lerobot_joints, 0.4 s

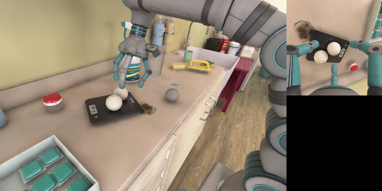R joints -9 10 5 71 18 93 -55, 547 104 171, -4 31 -95, 43 87 26, 104, tips 0 -62 179, 53 31 178, -54 31 179. Camera 140 429 446, 58 -61 -55, -69 -72 7
{"j1.pos": -8.8, "j2.pos": 9.8, "j3.pos": 5.4, "j4.pos": 70.9, "j5.pos": 18.0, "j6.pos": 93.3, "j7.pos": -55.0, "grip.pos": 56, "thumb_x.pos": 0.0, "thumb_y.pos": -61.8, "thumb_z.pos": 178.6, "index_x.pos": 52.7, "index_y.pos": 31.1, "index_z.pos": 178.2, "middle_x.pos": -53.6, "middle_y.pos": 30.9, "middle_z.pos": 178.7}

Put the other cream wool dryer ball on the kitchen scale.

{"j1.pos": -8.4, "j2.pos": 4.0, "j3.pos": 5.2, "j4.pos": 75.2, "j5.pos": 18.0, "j6.pos": 95.5, "j7.pos": -54.8, "grip.pos": 57, "thumb_x.pos": 0.0, "thumb_y.pos": -62.1, "thumb_z.pos": 178.7, "index_x.pos": 53.0, "index_y.pos": 31.3, "index_z.pos": 178.3, "middle_x.pos": -53.9, "middle_y.pos": 31.2, "middle_z.pos": 178.7}
